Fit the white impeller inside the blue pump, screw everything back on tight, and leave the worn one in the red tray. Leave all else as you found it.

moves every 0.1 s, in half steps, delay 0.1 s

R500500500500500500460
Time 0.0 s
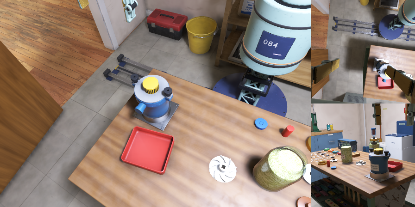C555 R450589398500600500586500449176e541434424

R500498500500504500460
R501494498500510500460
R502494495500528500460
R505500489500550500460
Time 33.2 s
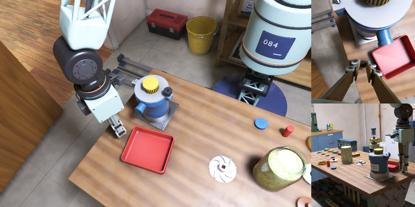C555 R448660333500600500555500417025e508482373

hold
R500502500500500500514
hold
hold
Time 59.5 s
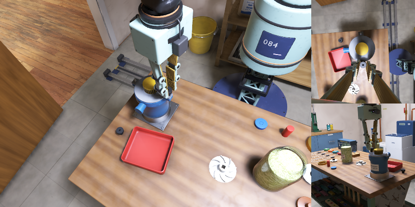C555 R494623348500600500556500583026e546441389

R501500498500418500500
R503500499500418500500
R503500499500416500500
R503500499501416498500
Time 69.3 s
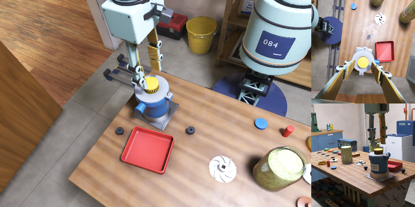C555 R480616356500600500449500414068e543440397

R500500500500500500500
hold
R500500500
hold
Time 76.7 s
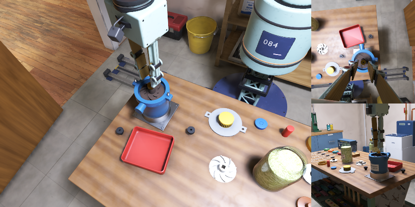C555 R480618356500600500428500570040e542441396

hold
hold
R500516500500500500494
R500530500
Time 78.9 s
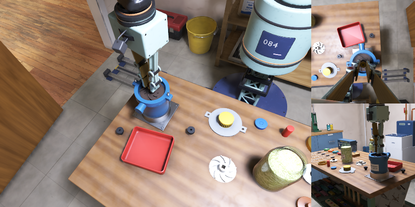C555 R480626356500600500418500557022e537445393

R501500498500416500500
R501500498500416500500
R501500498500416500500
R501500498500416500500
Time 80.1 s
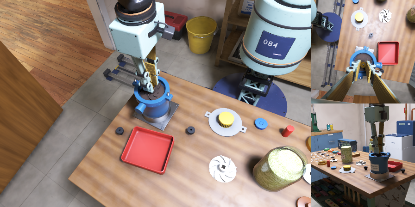C555 R480626356500600500468500405022e537445393

R501500498500416500500
R501500498500416500500
R501500498500416500500
R501498498500416500500
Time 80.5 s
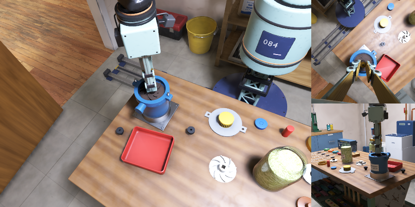C555 R480626356500600500529500404022e537445393

R501500498500418500500
R501500498500416500500
R501500498500416500500
R501500498500416500500
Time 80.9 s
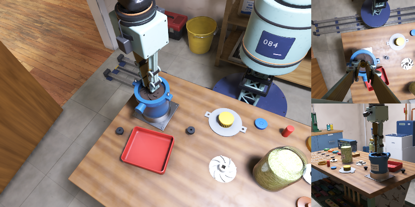C555 R480626356500600500579500439022e537445393

R501498498500416500500
R501498498500416500500
R501498498500416500500
R501498498500416500500
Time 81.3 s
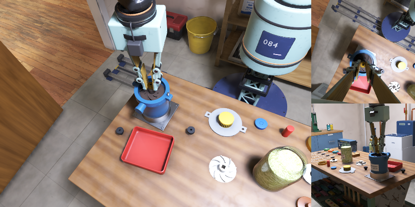C555 R480626356500600500600500496021e537445393

R501498498500416500500
R501498498500418500500
R501500498500416500500
R501498498500416500500
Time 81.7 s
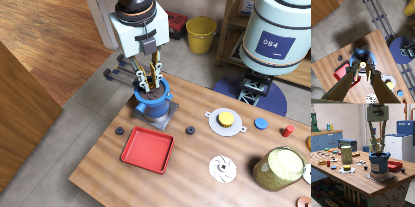C555 R480626356500600500584500555021e537445393

R501498498500416500500
R501498498501416498500
R501498498501416498500
R501498498500416500500
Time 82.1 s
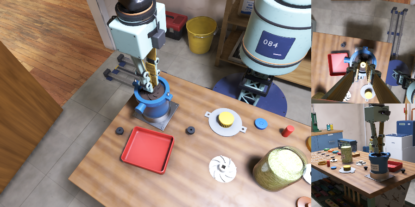C555 R480626356500600500537500593021e537445393

R501500498500416500500
R501500498500416500500
R501500498498426499510
R501500498500458500508
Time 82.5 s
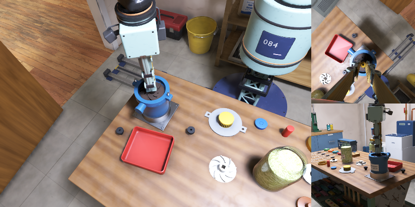C555 R480626356500600500476500597021e537445393

hold
hold
R499500502498510499500
R500500500498540499500
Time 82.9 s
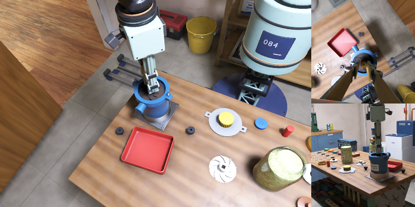C555 R480626355500600500466500594030e537445393

R500500500500570500500
R500500500500582500500
R500500500500584500500
R500498500500582500500
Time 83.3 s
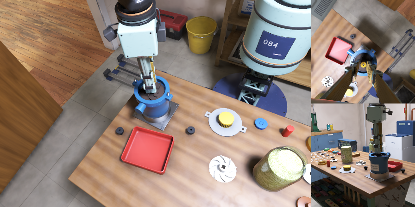C555 R480626356500600500515500599030e537445393

R500500500500582500500
R500500500500584500500
R500500500500584500500
R500500500500582500500
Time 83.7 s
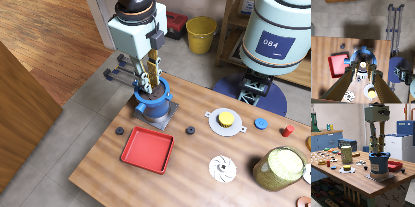C555 R480626356500600500570500571030e537445393

R500500500500582500500
R500500500500582500500
R500500500500582500500
R500500500500582500500
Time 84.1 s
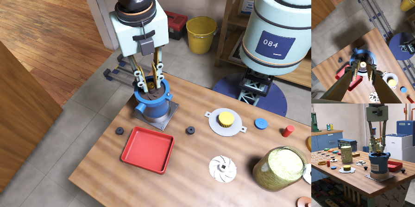C555 R480626356500600500598500518030e538445393

R500500500500582500500
R500500500500584500500
R500500500500582500500
R500500500500582500500
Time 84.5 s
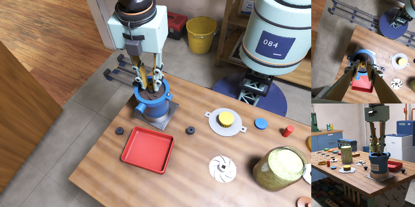C555 R480626356500600500590500457030e538445393

R500500500500582500500
R500500500500582500500
R500500500500582500500
R500500500500582500500
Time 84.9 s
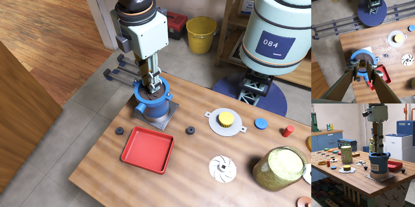C555 R480626356500600500550500413030e538445393

R500500500500584500500
R500500500500584500500
R500500500500582500500
R500500500500582500500
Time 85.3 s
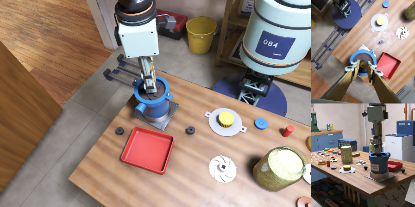C555 R480626356500600500490500401030e537445393

R500500500500582500500
R500500500500582500500
R500500500500582500500
R500500500500584500500
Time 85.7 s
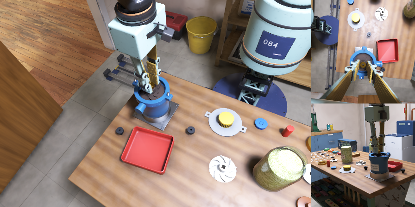C555 R480626356500600500434500425030e537445393

R500500500500584500500
R500500500500582500500
R500500500500582500500
R500500500499582502500
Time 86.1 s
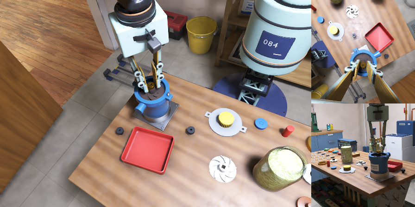C555 R480626356500600500403500477030e537445393

R500500500499582502500
R500500500500582500500
R500500500500582500500
R500500500500584500500
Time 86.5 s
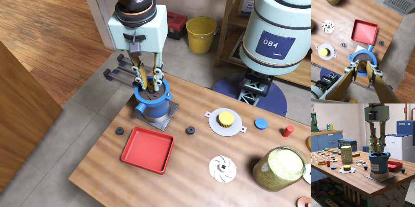C555 R480626356500600500407500537030e537445393

R500500500500568500471
R500500500500534500500
hold
hold
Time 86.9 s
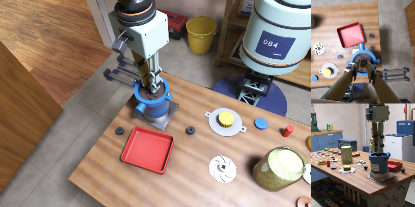C555 R480626356500600500428500570027e537445393

hold
R501500498500500500500
hold
hold
R501500498500466500500
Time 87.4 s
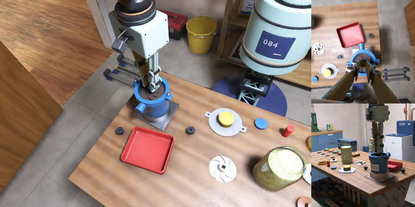C555 R480626356500600500428500570023e537445393

R501500498500430500500
R501500498500416500500
R501500498500416500500
R501500498500416500500
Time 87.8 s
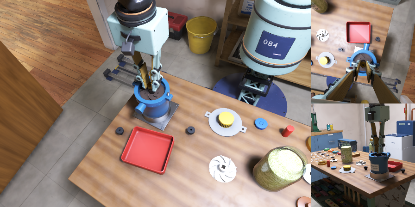C555 R480626356500600500405500530023e537445393

R501500498500416500500
R501500498500416500500
R501500498500414500500
R501500498500416500500
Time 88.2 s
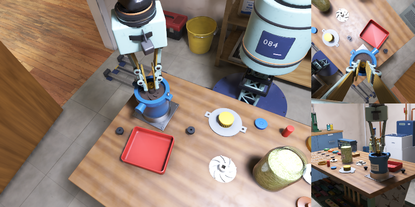C555 R480626356500600500405500469023e537445393

R501500498500416500500
R501500498500416500500
R501500498500416500500
R501500498500416500500
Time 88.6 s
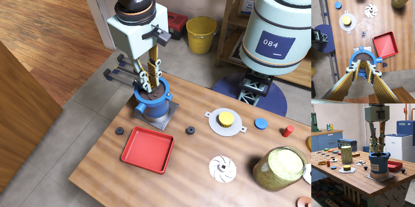C555 R480626356500600500441500420023e537445393

R501500498500414500500
R501500498500414500500
R501500498500416500500
R501500498500416500500
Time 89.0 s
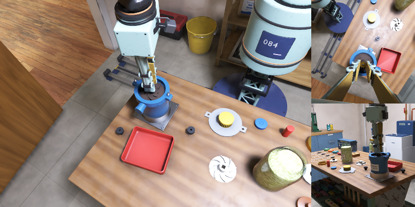C555 R480626356500600500499500400023e537445393

R501500498500416500500
R501500498500416500500
R501500498500416500500
R501500498500414500500
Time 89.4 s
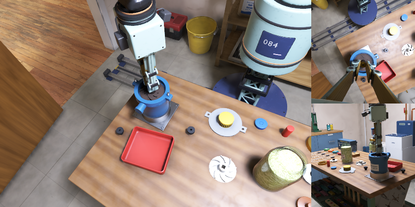C555 R480626356500600500556500417023e537445393

R501500498500416500500
R501500498500416500500
R501500498500416500500
R501500498500414500500
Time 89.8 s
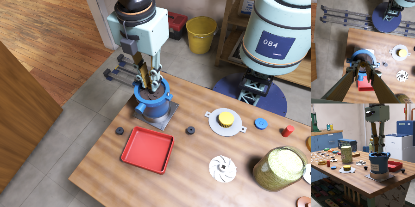C555 R480626356500600500594500465023e537445393

R501500498500416500500
R501500498500416500500
R501500498500416500500
R501500498500416500500
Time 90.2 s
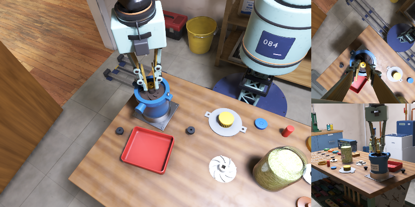C555 R480626356500600500597500526023e537445393

R501500498500414500500
R501500498500414500500
R501500498500416500500
R501500498500416500500
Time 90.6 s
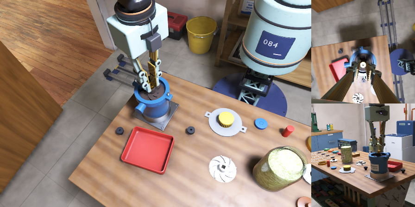C555 R480626356500600500563500577023e537445393

R501500498500416500500
R501500498500416500500
R501500498500416500500
R501500498500414500500
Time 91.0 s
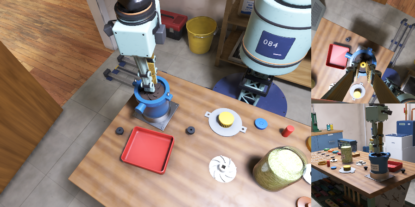C555 R480626356500600500507500600023e537445393

R501500498500426500510
R501500498500458500507
R501500498500484500500
hold
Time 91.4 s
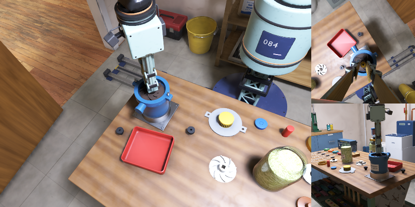C555 R480626355500600500466500594031e538445393

R500500500500510500500
R500500500500542500500
R500500500500570500500
R500500500500582500500
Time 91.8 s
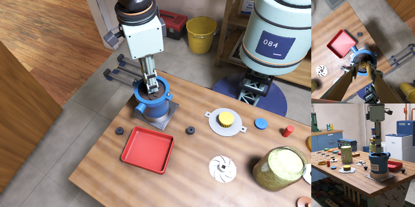C555 R480626356500600500484500599030e538445393

R500500500500584500500
R500500500500582500500
R500500500500582500500
R500500500500584500500
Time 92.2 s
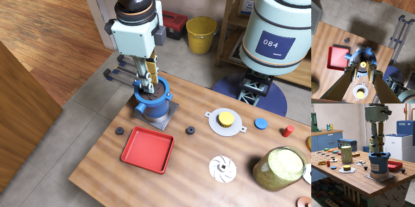C555 R480626356500600500544500590030e538445393

R500500500500582500500
R500500500500582500500
R500500500500582500500
R500500500500582500500
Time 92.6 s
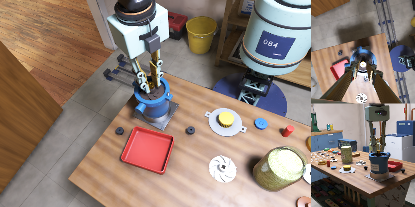C555 R480626356500600500588500547030e537445393

R500500500500582500500
R500500500500584500500
R500500500500584500500
R500500500500582500500
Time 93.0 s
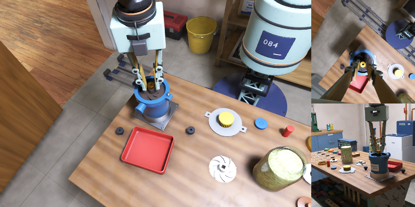C555 R480626356500600500599500487030e538445393

R500500500500582500500
R500500500500582500500
R500500500500582500500
R500500500500582500500
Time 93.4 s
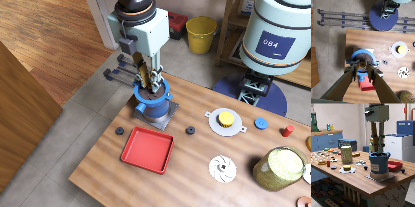C555 R480626356500600500573500432030e538445393

R500500500500582500500
R500500500500582500500
R500500500500582500500
R500500500500582500500
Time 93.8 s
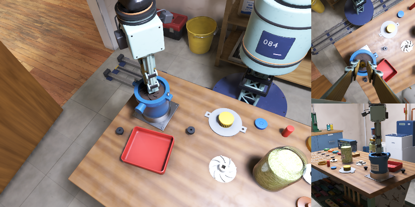C555 R480626356500600500521500402030e538445393

R500500500500582500500
R500500500500582500500
R500500500500582500500
R500500500500584500500
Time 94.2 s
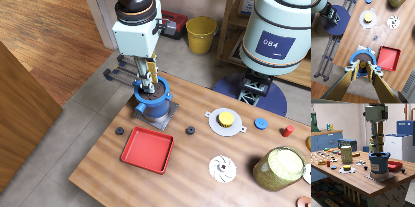C555 R480626356500600500460500408030e538445393

R500500500500584500500
R500500500500582500500
R500500500500582500500
R500500500500582500500
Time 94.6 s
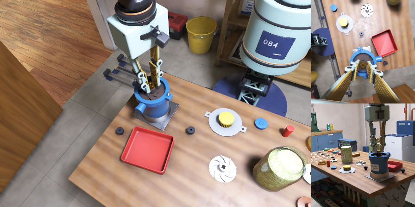C555 R480626356500600500414500448030e538445393

R500500500500582500500
R500500500500582500500
R500500500500584500500
R500500500500584500500
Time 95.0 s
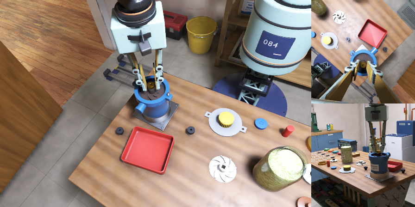C555 R480626356500600500400500507030e537445393

R500500500500582500500
R500500500500582500500
R500500500500566500470
R500500500500534500500
